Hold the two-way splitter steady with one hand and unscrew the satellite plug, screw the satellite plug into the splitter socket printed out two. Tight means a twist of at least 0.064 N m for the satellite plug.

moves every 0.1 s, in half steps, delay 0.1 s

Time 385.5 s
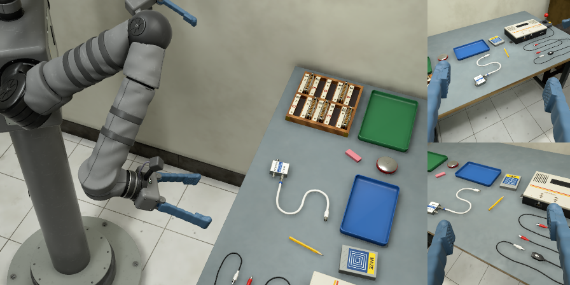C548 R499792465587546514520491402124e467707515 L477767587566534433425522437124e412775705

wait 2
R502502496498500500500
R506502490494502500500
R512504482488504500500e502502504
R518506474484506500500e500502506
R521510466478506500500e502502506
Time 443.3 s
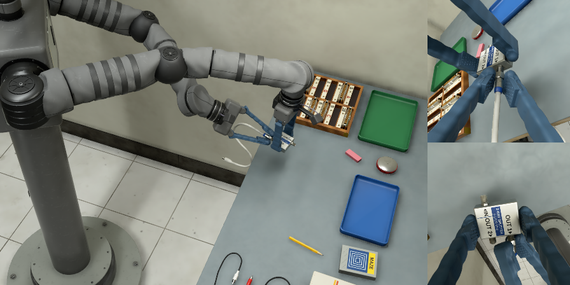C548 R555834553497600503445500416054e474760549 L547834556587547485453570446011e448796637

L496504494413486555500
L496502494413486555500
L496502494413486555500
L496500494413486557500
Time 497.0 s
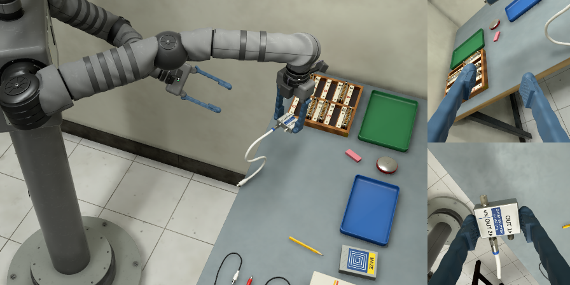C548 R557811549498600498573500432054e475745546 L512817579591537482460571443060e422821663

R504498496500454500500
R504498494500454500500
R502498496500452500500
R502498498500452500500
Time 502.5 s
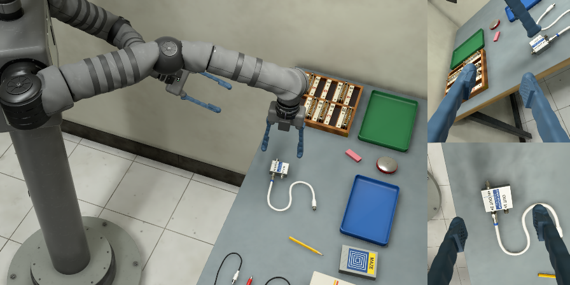C548 R555837547502600498597498476090e473754552 L512817579591537482460571443060e422821663

hold
hold
hold
hold
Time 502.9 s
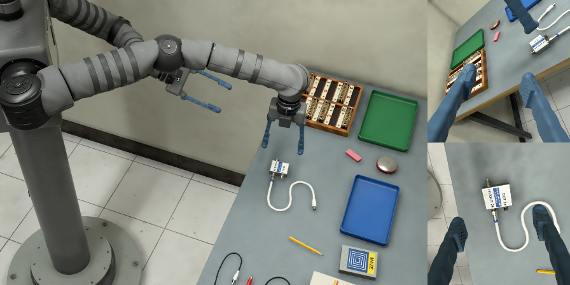C548 R555835547501600498597498476090e473753552 L512817579591537482460571443060e422821663

hold
hold
hold
hold
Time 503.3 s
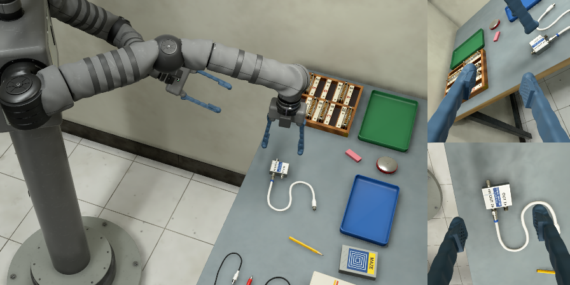C548 R555835547501600498597498476090e473753552 L512817579591537482460571443060e422821663

hold
hold
hold
hold
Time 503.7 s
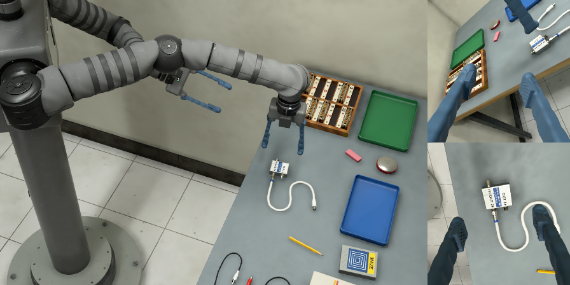C548 R555835547501600498597498476090e473753552 L512817579591537482460571443060e422821663

done
